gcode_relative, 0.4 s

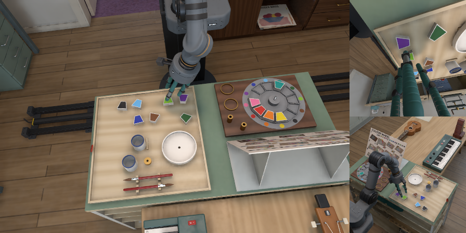R 478 -117 72, -9 -34 -94, 89 40 -23, 53. Base. Camera 1062 -107 880, -50 -1 -87, 10 99 -7

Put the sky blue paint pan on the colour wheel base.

G91 G1 X-2.3 Y-99.2 Z-6.4 A3.2 B12.7 C22.7 S53.2
